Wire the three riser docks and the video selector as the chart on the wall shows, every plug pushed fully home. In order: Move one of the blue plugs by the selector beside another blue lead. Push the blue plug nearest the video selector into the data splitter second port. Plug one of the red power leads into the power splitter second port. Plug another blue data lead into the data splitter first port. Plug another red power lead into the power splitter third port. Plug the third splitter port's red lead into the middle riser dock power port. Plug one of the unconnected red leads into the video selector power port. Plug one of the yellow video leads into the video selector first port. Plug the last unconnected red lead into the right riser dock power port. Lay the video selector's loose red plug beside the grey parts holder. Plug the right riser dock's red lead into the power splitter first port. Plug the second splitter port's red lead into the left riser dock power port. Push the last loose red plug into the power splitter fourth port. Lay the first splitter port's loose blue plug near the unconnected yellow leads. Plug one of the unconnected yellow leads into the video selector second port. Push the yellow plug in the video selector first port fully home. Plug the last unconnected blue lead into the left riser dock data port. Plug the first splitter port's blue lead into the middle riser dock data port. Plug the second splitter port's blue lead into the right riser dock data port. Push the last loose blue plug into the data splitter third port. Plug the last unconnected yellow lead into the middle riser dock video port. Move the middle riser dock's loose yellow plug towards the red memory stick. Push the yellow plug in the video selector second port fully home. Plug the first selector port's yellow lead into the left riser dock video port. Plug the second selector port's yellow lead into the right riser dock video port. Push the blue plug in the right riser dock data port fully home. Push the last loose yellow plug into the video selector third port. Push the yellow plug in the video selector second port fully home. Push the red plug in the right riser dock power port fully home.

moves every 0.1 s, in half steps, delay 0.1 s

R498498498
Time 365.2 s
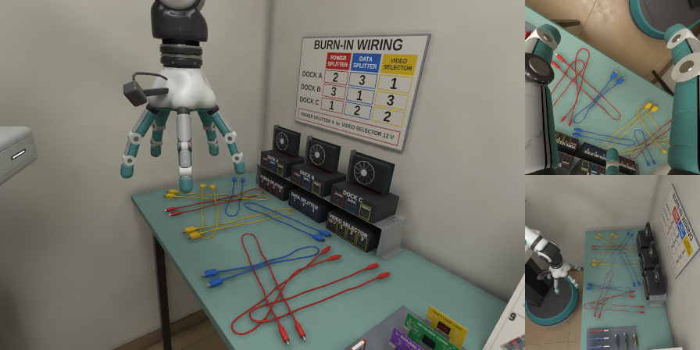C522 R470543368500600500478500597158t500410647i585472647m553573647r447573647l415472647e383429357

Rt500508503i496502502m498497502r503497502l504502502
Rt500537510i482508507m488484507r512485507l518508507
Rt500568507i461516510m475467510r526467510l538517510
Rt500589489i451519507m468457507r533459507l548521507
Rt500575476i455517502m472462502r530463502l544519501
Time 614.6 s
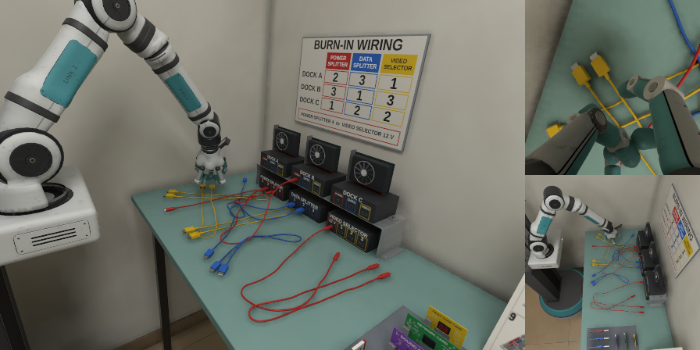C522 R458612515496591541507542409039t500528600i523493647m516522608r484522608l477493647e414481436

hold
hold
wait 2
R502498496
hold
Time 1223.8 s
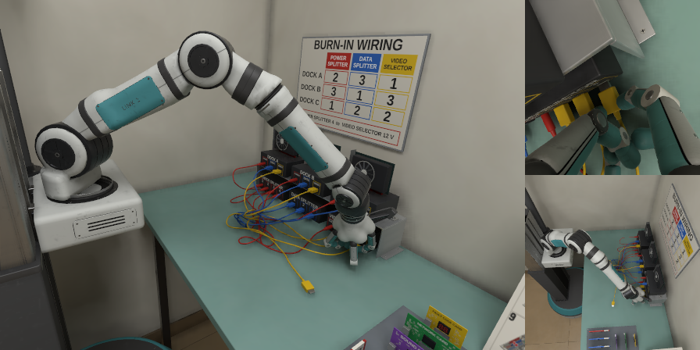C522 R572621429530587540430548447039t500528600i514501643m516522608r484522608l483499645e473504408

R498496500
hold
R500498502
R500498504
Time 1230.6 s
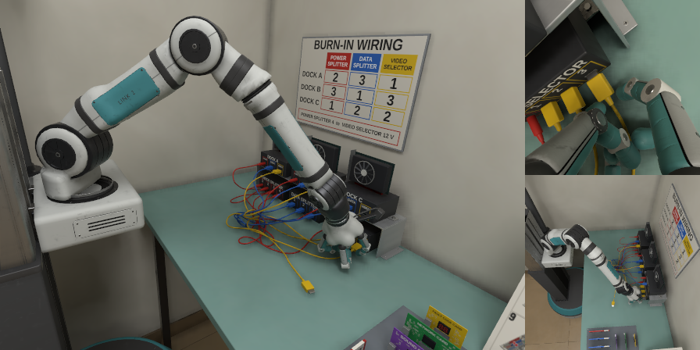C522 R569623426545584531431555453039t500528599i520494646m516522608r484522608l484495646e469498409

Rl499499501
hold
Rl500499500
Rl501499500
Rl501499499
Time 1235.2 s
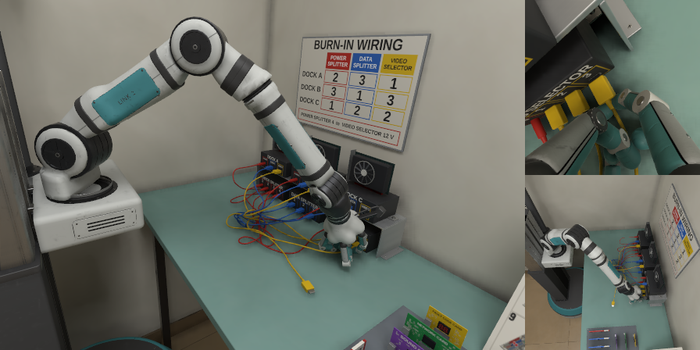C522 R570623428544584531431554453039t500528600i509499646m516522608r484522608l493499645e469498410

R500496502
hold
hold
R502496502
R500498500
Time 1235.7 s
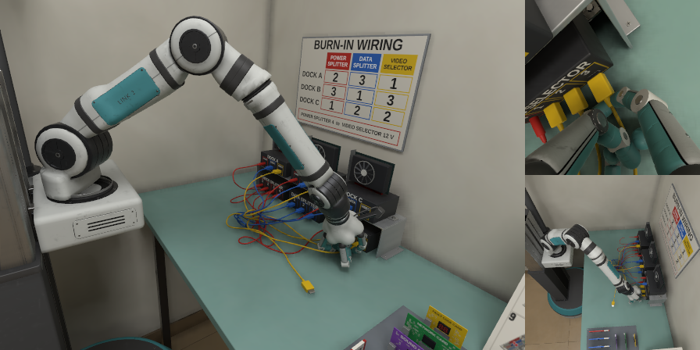C522 R569623427544584531431554453039t500528599i509497646m516522608r484522608l493497645e469498410

R498498500
R498498500
R498496500
hold
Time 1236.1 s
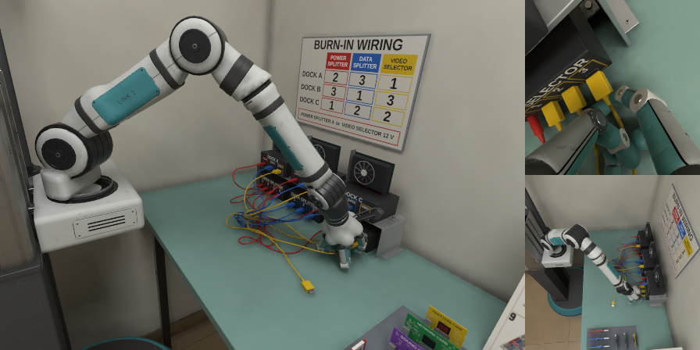C522 R569623427545584531431554453039t500528599i509494647m516522608r484522608l493495646e469498410

hold
Ri502499500l495498500
Ri504499500l491497501
Ri506498500l491497501
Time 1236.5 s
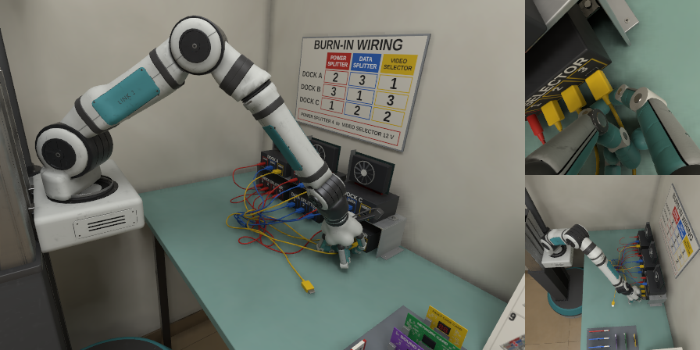C522 R568623427545584531431554453039t500528600i510494646m516522608r484522608l490493646e469498410

Ri506497501l492497500
Ri505496502l495497501
Ri502495503l502500500
Ri497495502l505502500
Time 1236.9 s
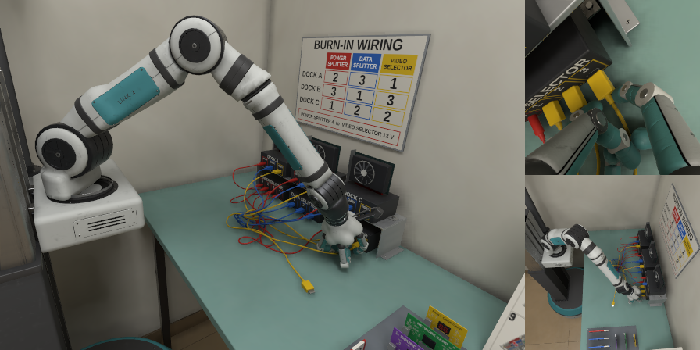C522 R569623427545584531431555453039t500528599i514493647m516522608r484522608l483491646e469498410

R500498500i492495500l506502499
Ri491494499
Ri491493498l503501500
Ri493492497l506501499
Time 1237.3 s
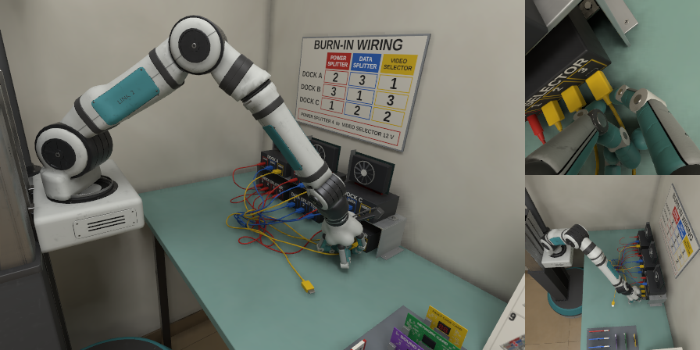C522 R569623427545584531431555453039t500528600i508494648m516522608r484522608l487493647e469498409

Ri496491497l508501498
Ri504489499l509500496
Ri506488500l509499495
Ri507489500l507499494
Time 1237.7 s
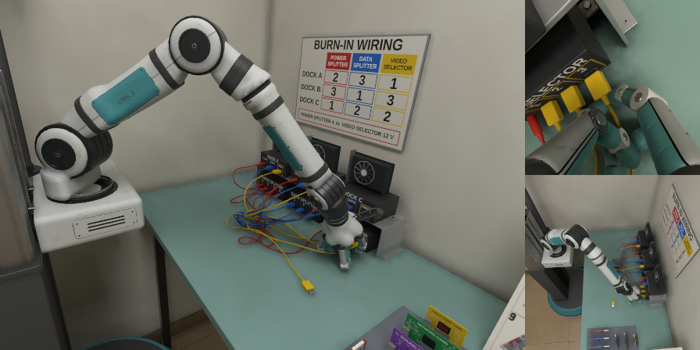C522 R568623427545584531431555453039t500528599i511492646m516522608r484522608l492493645e469498409

Ri505490501l503498496
hold
Ri492505499l489500506
Ri492506499l489501507
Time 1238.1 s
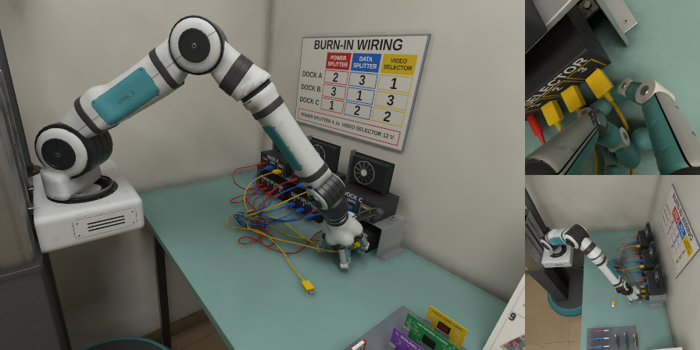C522 R569623427545584531431555453039t500528600i513491646m516522608r484522608l494493643e469498409

R498498500i492507499l488502506
R496498496i492504499l491499505
R496498494i498499501l496498503
R496498494i503496501l504498499
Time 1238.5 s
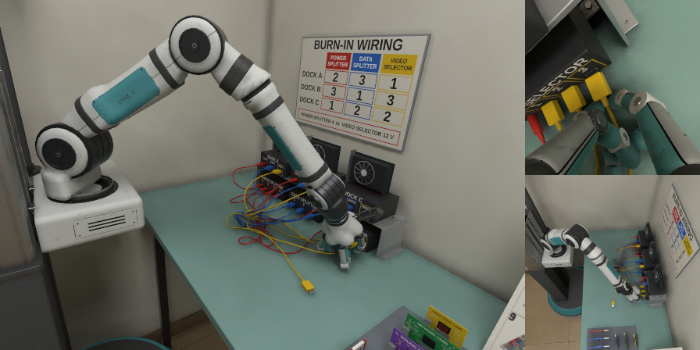C522 R568623426545584531431555452039t500528599i505497646m516522608r484522608l481494650e469498409

Ri505496501l507499496
Ri506498501l506501497
Ri504500501l503502498
hold
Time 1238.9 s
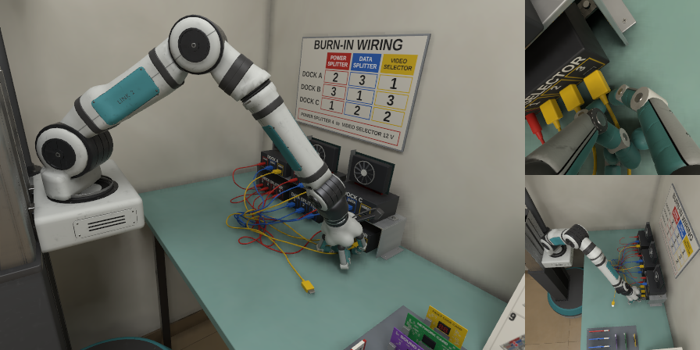C522 R568623426545584531431555453039t500528600i511494647m516522608r484522608l488494647e469498409

hold
R498496500i501500500
R496494500
R496492500
R498492502
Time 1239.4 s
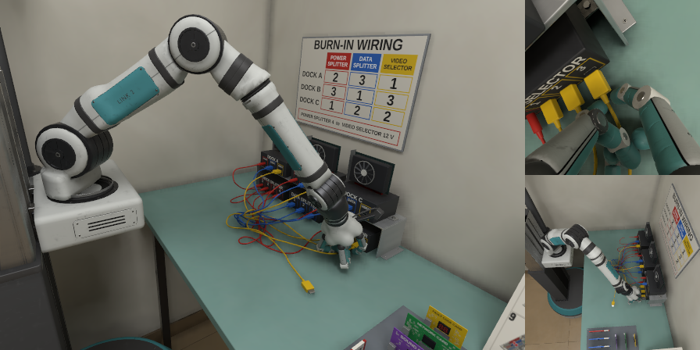C522 R568623426545584531431555453039t500528599i512494647m516522608r484522608l488494646e468497409

R500494502
hold
hold
Ri496503500l506503499
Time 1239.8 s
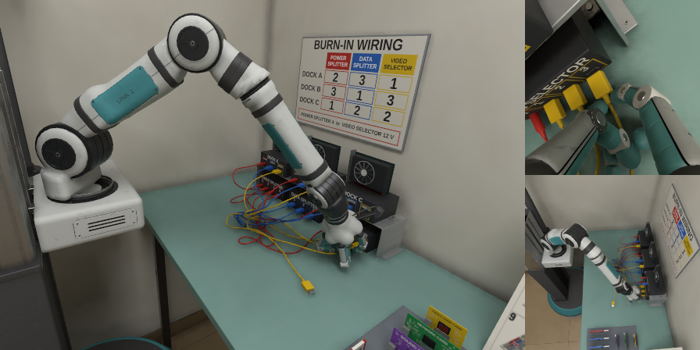C522 R568622426545584531431555453039t500528600i512494647m516522608r484522608l488494646e468497409

Ri492505497l508504498
hold
Ri492504496l508504496
Ri488504493l511505493
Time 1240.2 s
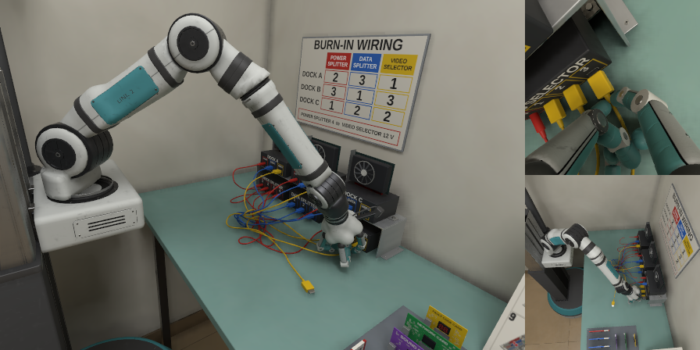C522 R568622426545584531431555453039t500528599i509497647m516522608r484522608l491497647e468497409

Ri484505490l515505490
Ri481504487l517505488
Ri481503487l519504487
Ri480502487l519503487
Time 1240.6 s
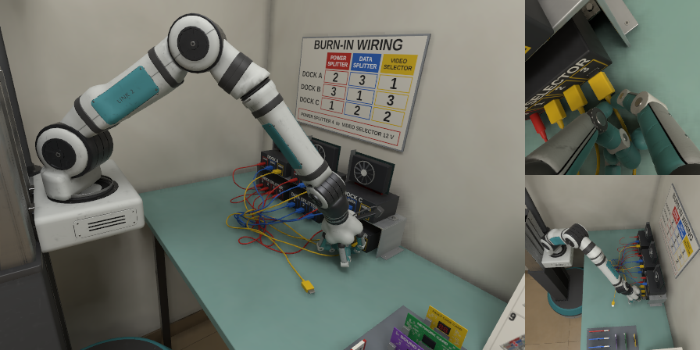C522 R568622426545584531431555453039t500528600i508499646m516522608r484522608l492499646e468497409

hold
hold
Ri509497501l491497501
hold
Ri509498501l491498501
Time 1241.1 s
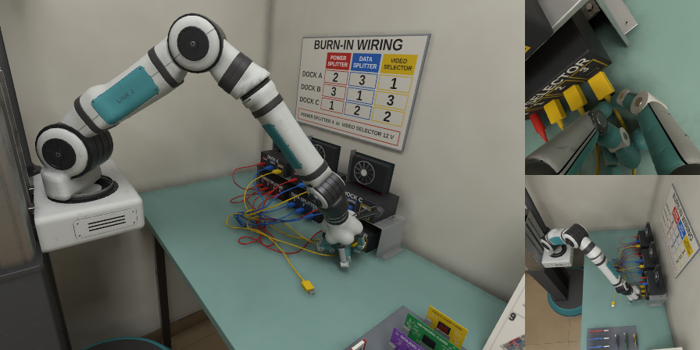C522 R568622426545584531431555453039t500528599i510498646m516522608r484522608l489498646e468497409

Ri508498500l494499500
Ri502499500l500500499
Ri499499500l503500500
hold
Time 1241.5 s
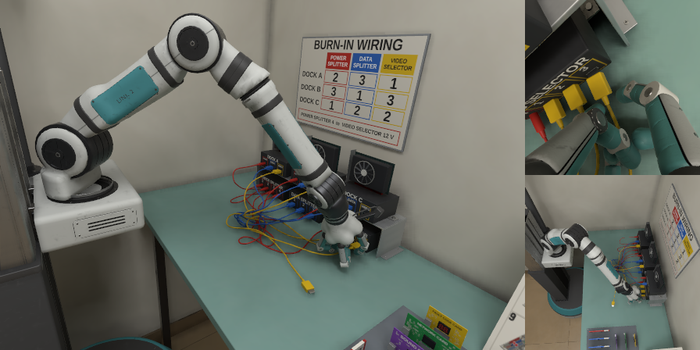C522 R568622426545584531431555453039t500528599i518496646m516522608r484522608l483496646e468497409

hold
Ri499500500
Rl501499500
hold
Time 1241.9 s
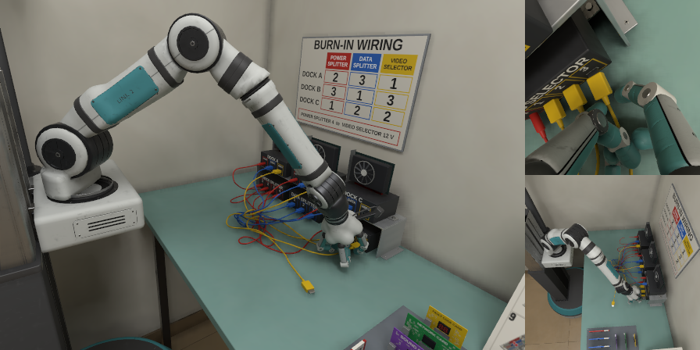C522 R568622426545584531431555453039t500528600i516495647m516522608r484522608l486496647e468497409

hold
R496502502
R496504504
R498504506
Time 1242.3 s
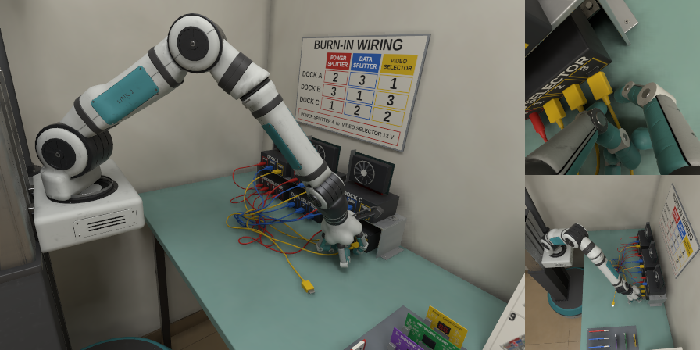C522 R568623427545584531431555453039t500528599i516495647m516522608r484522608l486495647e469497409

R502500506
hold
hold
Rl501500500
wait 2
R498496500
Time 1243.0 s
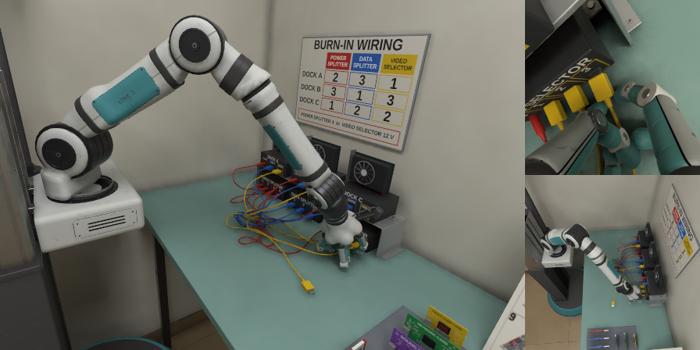C522 R568623428545584531431555453039t500528599i516495647m516522608r484522608l487496647e469498410

R498494500
Rl500500499
hold
Rl500499500
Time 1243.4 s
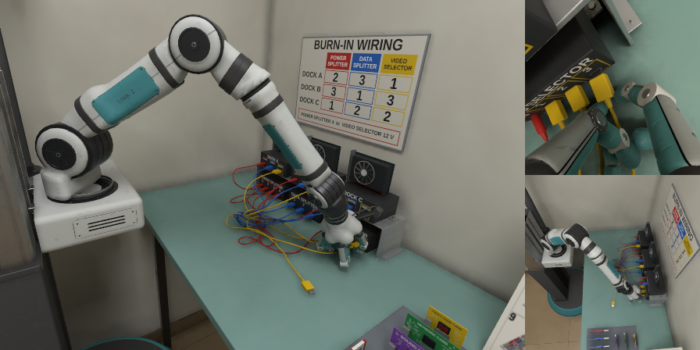C522 R568623428545584531431555453039t500528600i516495647m516522608r484522608l486496646e469497410

Ri499499500
Ri491502499
Ri489503498l510502498
Ri490503499l510502499
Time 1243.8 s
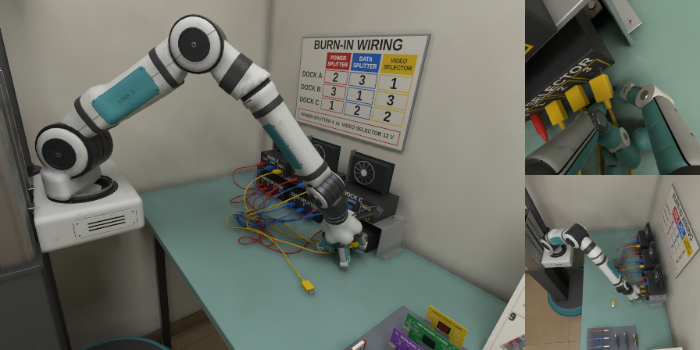C522 R568623428545584531431555453039t500528599i512497647m516522608r484522608l486496648e469497410

Ri489503496
Ri486501494
Ri482500489
Ri481499488
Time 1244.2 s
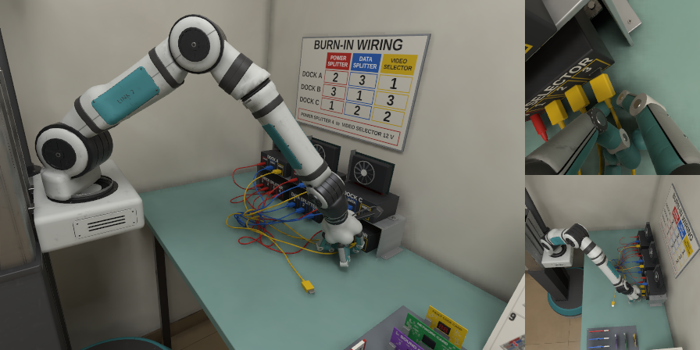C522 R568623428545584531431555453039t500528600i507500647m516522608r484522608l489498649e469497410

Ri484496490
hold
hold
hold
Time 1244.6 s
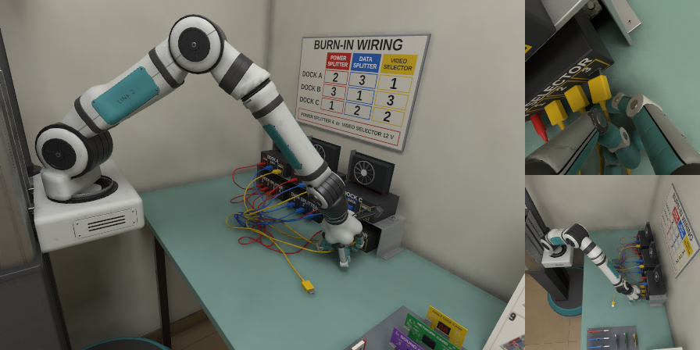C522 R568623427545584531431555453039t500528599i501498643m516522608r484522608l488498649e469497410

R500498500
R504500498
R506500498
R506500498
R506500498
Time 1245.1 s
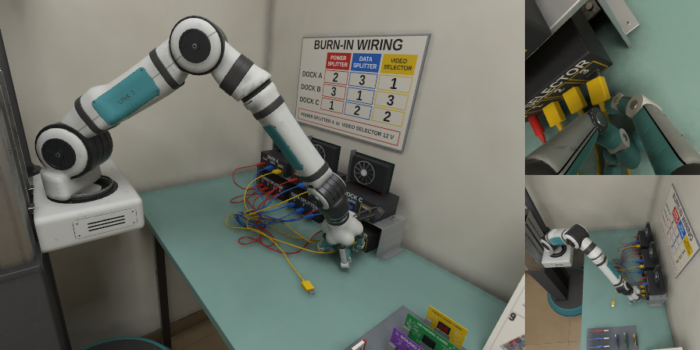C522 R569623427545584531431555452039t500528599i500498642m516522608r484522608l488499649e469498409

R508500497
R508500499
R506498504
R504498504i508500504
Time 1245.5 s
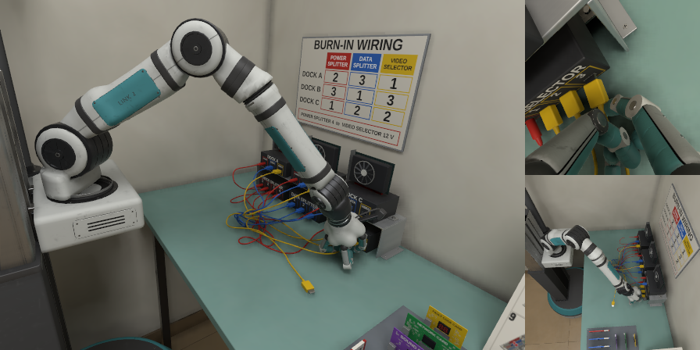C522 R570623426545584531431555452039t500528600i498499641m516522608r484522608l488500649e470499409

Ri514499506
Ri516498507
Ri515495506
Ri508493504
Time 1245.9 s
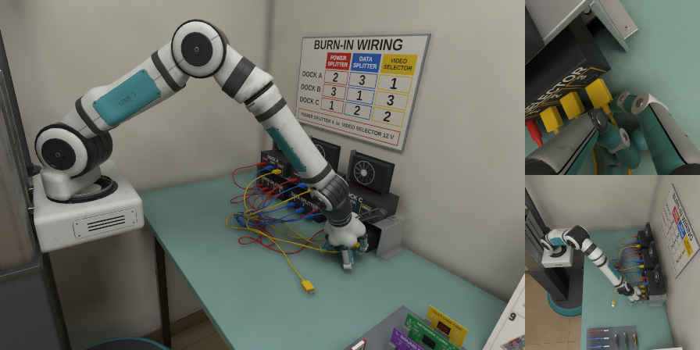C522 R571624427545584531431555452039t500528599i511500647m516522608r484522608l494502646e470499409

Ri496498499
Ri490501496
R498498498i490503496
R496498498i488504495
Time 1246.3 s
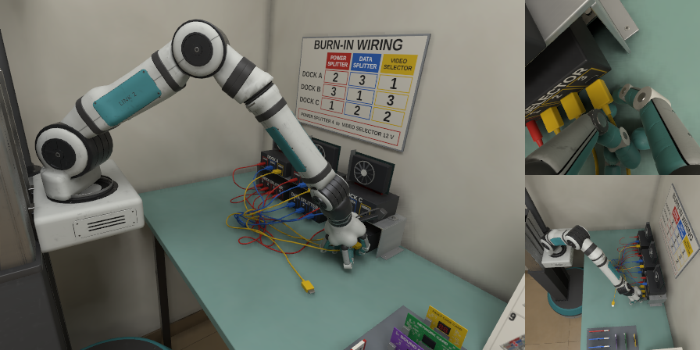C522 R571624427545584531431555452039t500528600i510497647m516522608r484522608l495502645e470499409

Ri486505492
Ri485505491
Ri494501496
Ri499499499
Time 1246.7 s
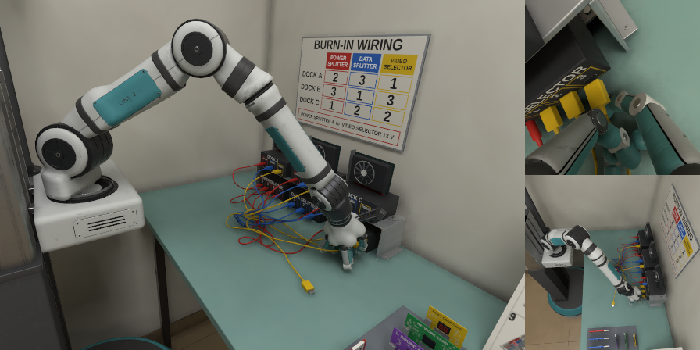C522 R570624427545584531431555452039t500528599i503500644m516522608r484522608l491501647e470499409

Ri501498500
Ri508496503l497496499
Rl492492501
Rl493490501
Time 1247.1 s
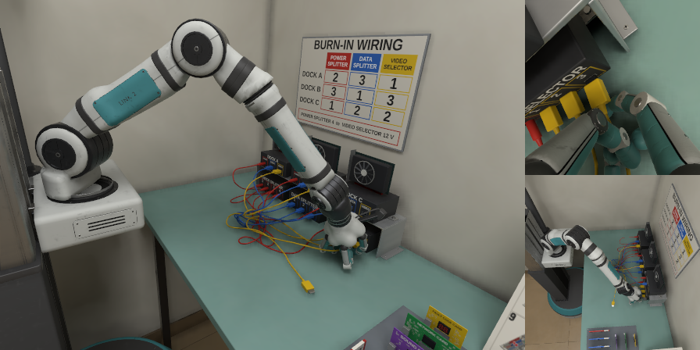C522 R570624427545584531431555453039t500528600i508498645m516522608r484522608l492500646e470499409

Ri503498501l494488500
Rl493486501
Rl494485503
Rl498486504
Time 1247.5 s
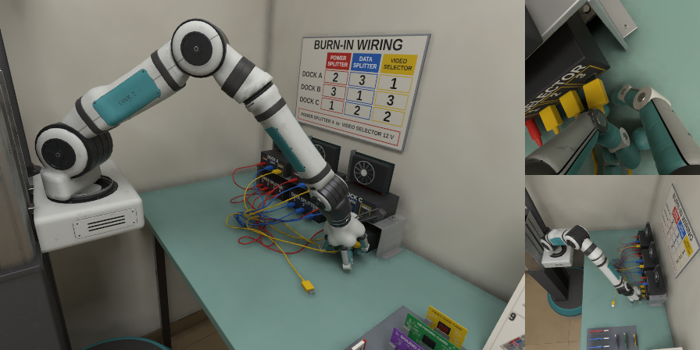C522 R570624427545584531431555452039t500528599i512496647m516522608r484521608l486496644e470499409

Ri500501500l506490501
Ri498501500l509503499
Ri497500499l506513500
Ri495499498l505518498
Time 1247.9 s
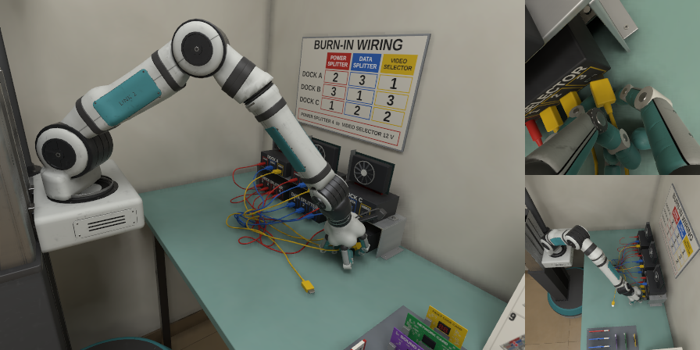C522 R570624427545584531431555452039t500528599i513497647m516522608r484522608l488488648e470499409

Ri494498497l507518495
Rl503510496
Ri497499498l498497500
Ri499500499l494487501
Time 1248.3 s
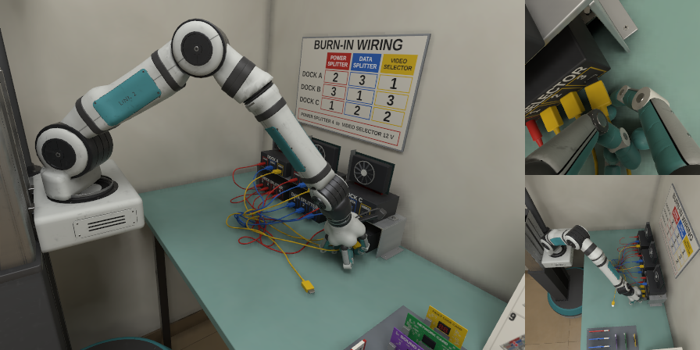C522 R570624427545584531431555453039t500528599i509495646m516522608r484522608l493506644e470499409

Ri502501500l494489502
Ri504502502
Rl495492504
Ri501500501l496493504
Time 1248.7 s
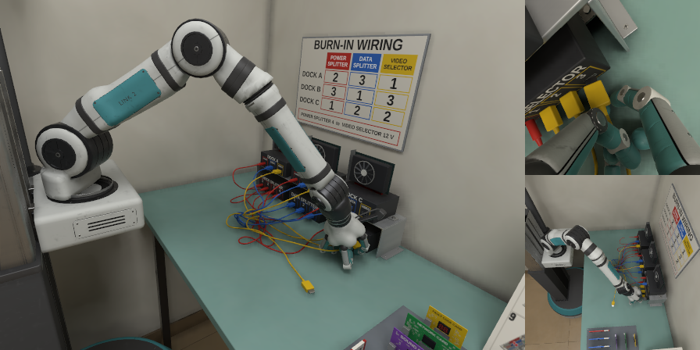C522 R570624427545584531431555453039t500528599i512497646m516522608r484522608l488495646e470499409

Rl500500501
Rl503504499
Rl503505498
hold
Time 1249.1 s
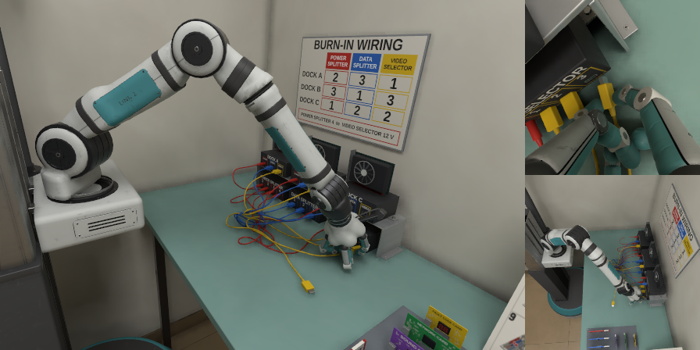C522 R570624427545584531431555453039t500528600i512497647m516522608r484522608l486494648e470499409

Ri499499499l503504497
Ri498499499l505504496
Ri497499499l506504496
Ri496498499
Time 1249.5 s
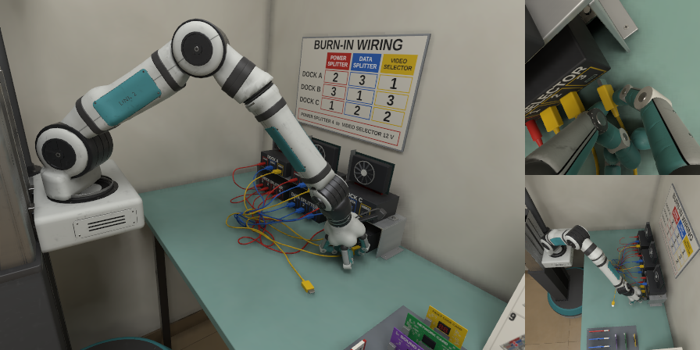C522 R570624427545584531431555453039t500528599i512497647m516522608r484522608l488497646e470499409

Ri495498499l506501498
Ri494498498l506499499
Rl506498499
hold
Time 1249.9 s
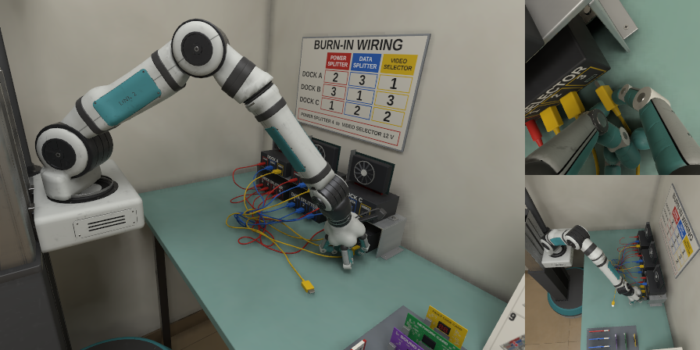C522 R570624427545584531431555453039t500528600i512495647m516522608r484522608l489497647e470499409

hold
hold
Ri490505495l511505494
Ri488507494l512505493
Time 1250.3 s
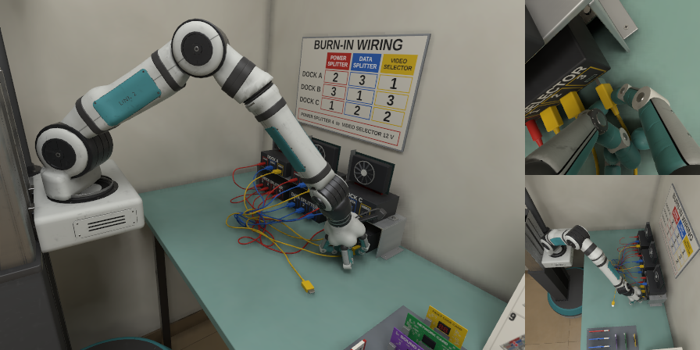C522 R570624427545584531431555453039t500528599i512495647m516522608r484522608l489496648e470499409

Ri487505494
Rl511502494
Ri488501494
hold
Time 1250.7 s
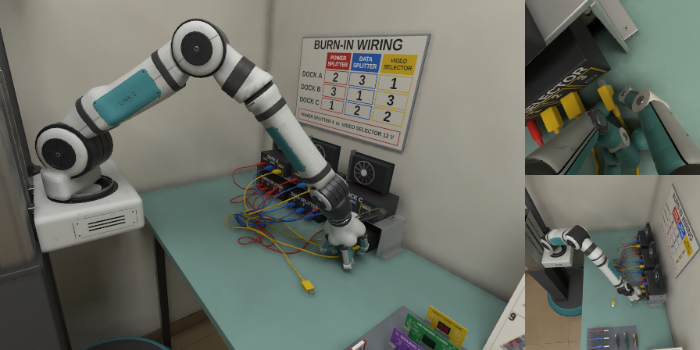C522 R570623427545584531431555453039t500528600i511498648m516522608r484522608l489498647e470499409

hold
hold
hold
R494496496
R487492491
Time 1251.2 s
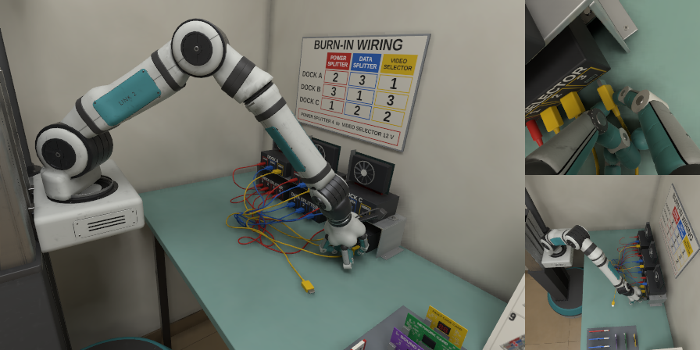C522 R570623426545584531431555453039t500528599i511498648m516522608r484522608l489498647e470499409

R482492479
R482492469
R479498466
R482500469
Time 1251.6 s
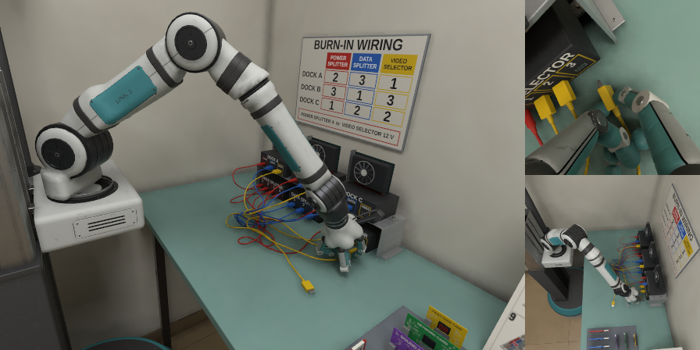C522 R566623421545584531431555453039t500528600i511498648m516522608r484522608l489498647e468496406

R484502477
R489504489
R494502494
hold
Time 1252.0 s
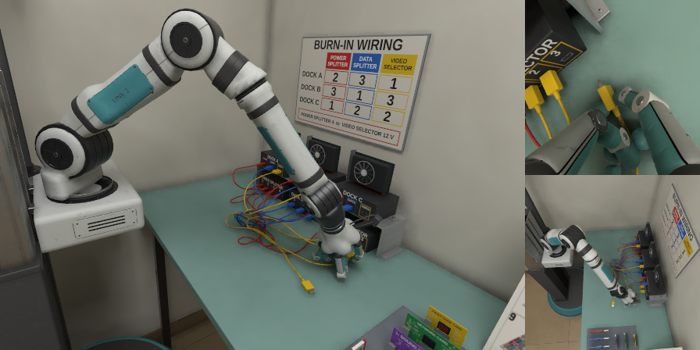C522 R564623418545584531431555453039t500528599i511498648m516522608r484522608l489498647e467496405

hold
hold
hold
Ri506498500l494498500
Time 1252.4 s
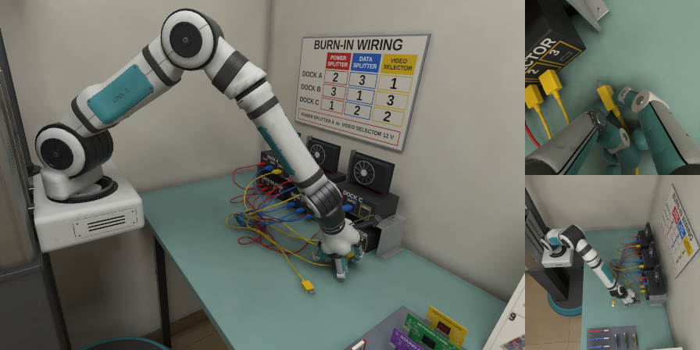C522 R564623418545584531431555453039t500528600i511498648m516522608r484522608l489498647e467496405

Ri509497501l491497501
Ri509497500l491497500
Ri509497500l491497500
Ri506497499l493497499
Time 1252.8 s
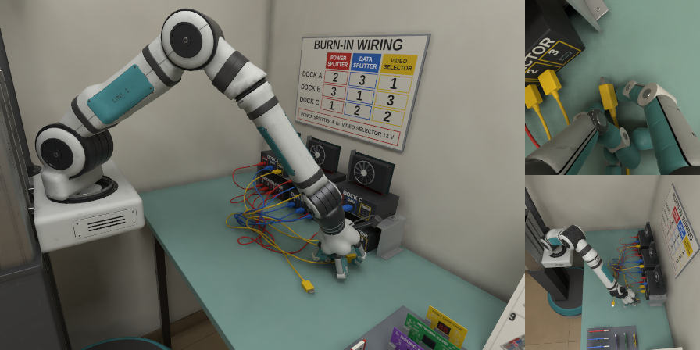C522 R564624417545584531431555453039t500528599i520495648m516522608r484522608l480495647e467496405

Ri503498499l496498500
hold
Rl500499500
hold
hold
